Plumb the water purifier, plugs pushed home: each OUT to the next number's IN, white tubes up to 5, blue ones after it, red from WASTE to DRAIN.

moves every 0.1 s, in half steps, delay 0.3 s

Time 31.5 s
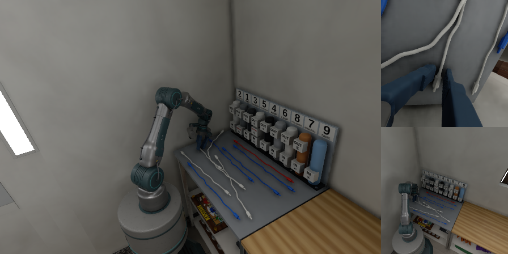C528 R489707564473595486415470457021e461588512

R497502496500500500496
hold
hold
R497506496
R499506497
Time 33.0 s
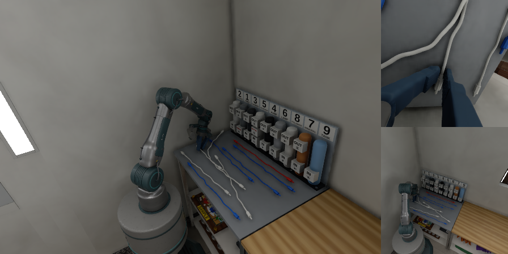C528 R489708564473595486415470457012e462589513

R454446490500504500500
R428450488500508500500
R407454485500510500500
R404452483500510500500
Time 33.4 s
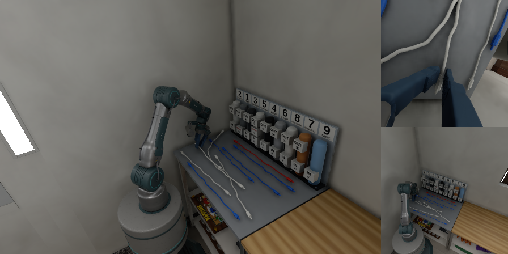C528 R486701563473595487414470458012e459586510

R420434484500512500500
R440412487499516502500
R459394490499518502500
R471384492499520502500
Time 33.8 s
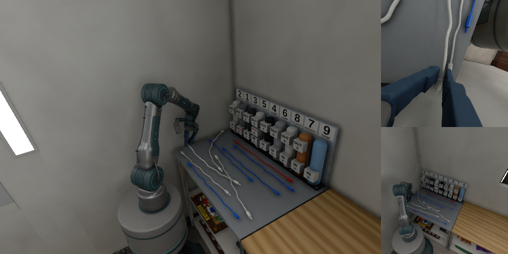C528 R467692560473596489411471464012e448577501

R475378492499520502500
R477378493499520502500
R475378492500520502500
R479380492500520500500
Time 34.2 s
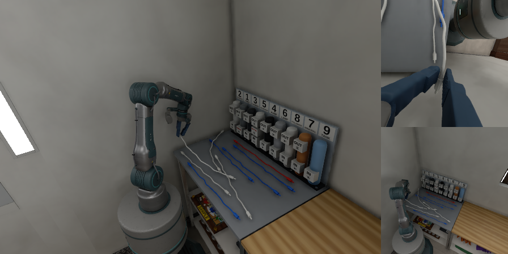C528 R459670558472596492407471476012e438571488

R489396492500520500500
R504422499500520502500
R535470509501526506500
R565512520502534506500
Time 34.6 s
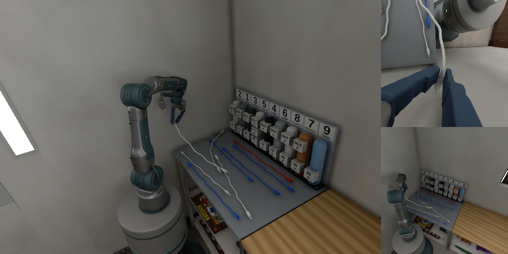C528 R454645557471596497405471490012e432568477

R586544526502542506500
R592560532502546504500
R592566537503548504500
R594566542505548503500
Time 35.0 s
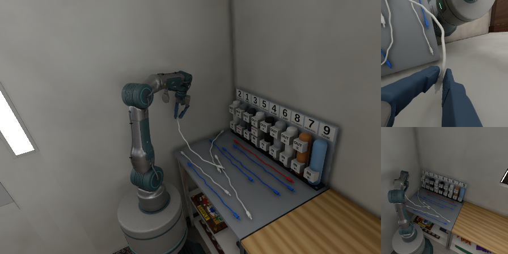C528 R463641560468595504406468510012e434568477

R593564545505548503500
R591564546505548502500
R592566549505548502500
R592566550507550500500
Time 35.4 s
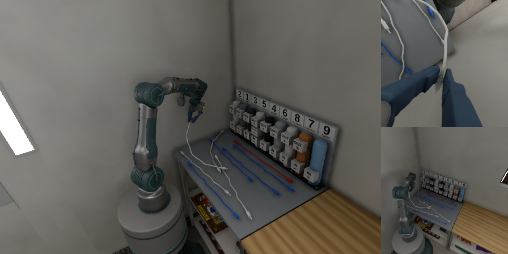C528 R483655569468593517416464540012e444571486

R592564550507550499500
R592564548507548499500
R596564545506544500500
R596564542506538499500
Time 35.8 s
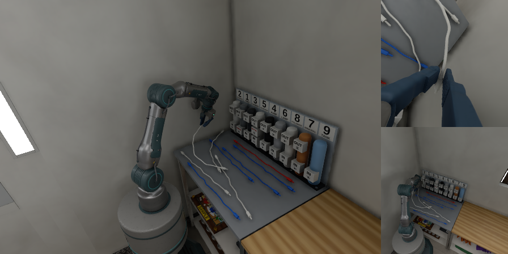C528 R502669579474592531436460565012e456577495

R593564540506528499500
R585560536504518497500
R573550529502510496500
R557538524
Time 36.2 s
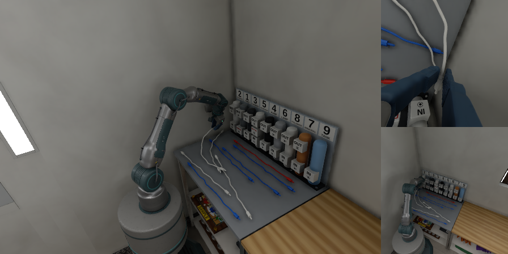C528 R522682589483590540458457580012e468586503

R537524514
R523514508
hold
hold
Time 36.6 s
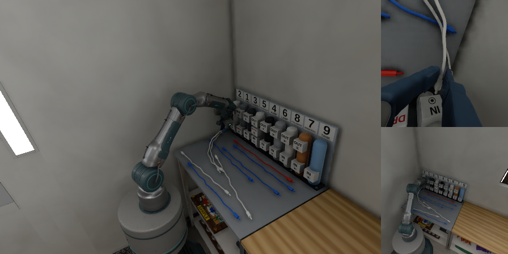C528 R536692595486590541462457582012e479597510

R498496499
hold
hold
hold
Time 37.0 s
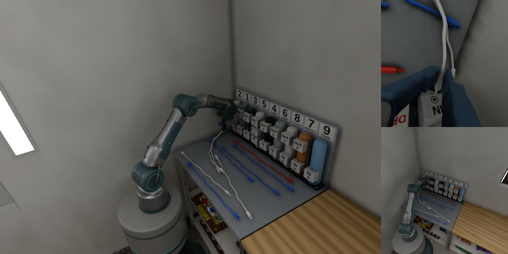C528 R538694596487590542462457582012e481600511

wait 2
R508496501501502503500
R515494506
R517496507
R509496504
R510496502
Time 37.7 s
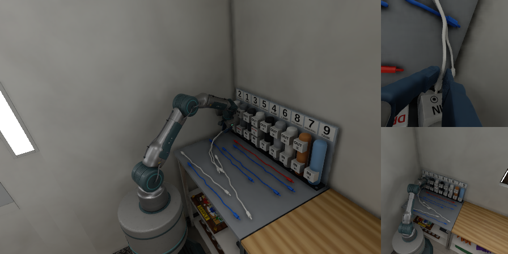C528 R539694596487590542463456582012e482601511

R510496502
R512496503
R510498502
R508496501
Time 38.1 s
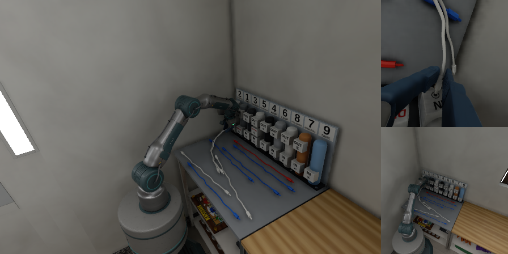C528 R542693598486590542463456582012e484603513

hold
R506496501
R506496501503502499500
hold
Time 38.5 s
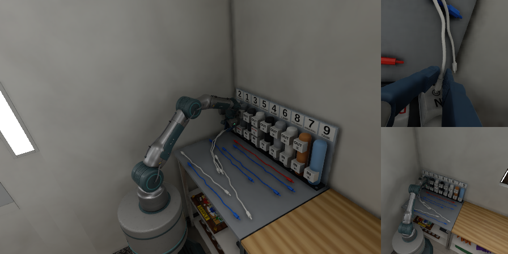C528 R543693599486590542463456582012e485605513

hold
hold
hold
hold
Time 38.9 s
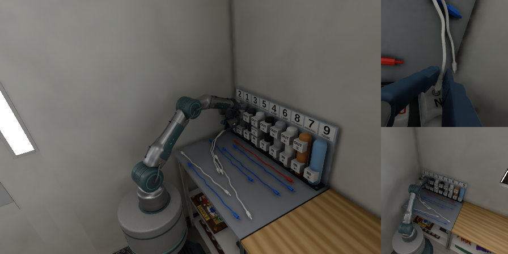C528 R543693599486589542464456582012e485605513

R504496500501500498500
R504498500501498498500
hold
R506498501
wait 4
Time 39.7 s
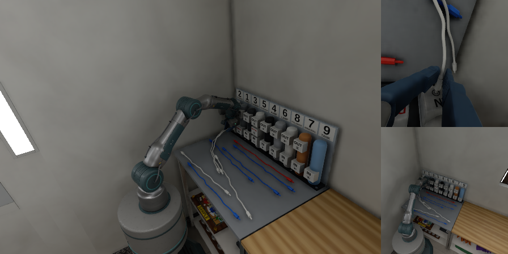C528 R543694599485590542463456582012e485605513

R506496501
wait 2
R503496499
R495496496
R485496489
R474496484500500500500
R472494484
R481494489
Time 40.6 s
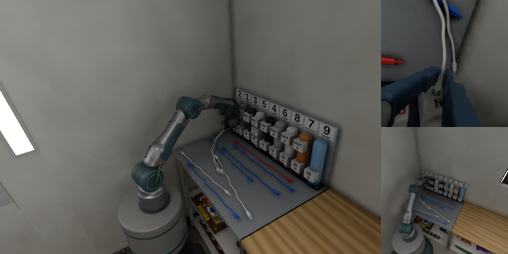C528 R543694599486589542463456582012e485605513

hold
hold
hold
hold
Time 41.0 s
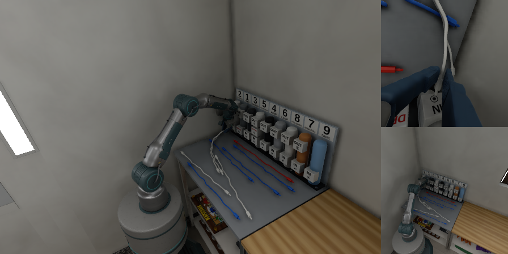C528 R538693596486590542463456582012e482601511

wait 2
R506498502
R513500506
R515500506498502499500
R512498503
R509496504
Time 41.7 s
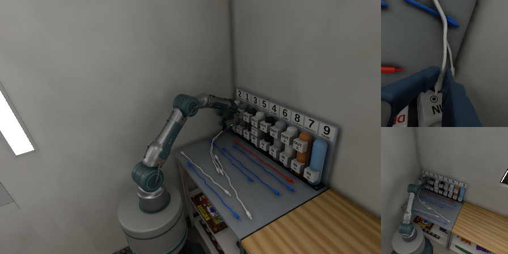C528 R539693597486590542463456582012e482601512

R510496502
R512498503
R510498502
hold
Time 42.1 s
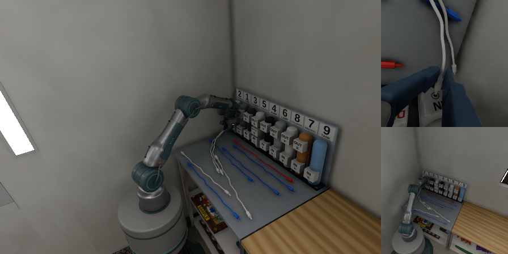C528 R542694598486590541464457582012e484604513

R506496501503500499500
hold
hold
hold
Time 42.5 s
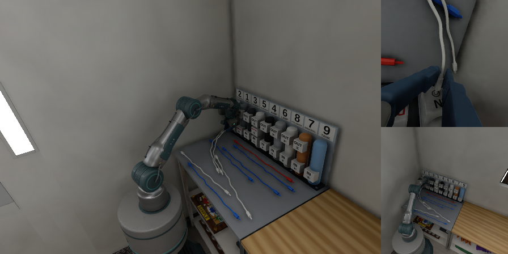C528 R543694599486590541464457583012e485605514

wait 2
R504496500
R504498502
R506498502
hold
R508496501
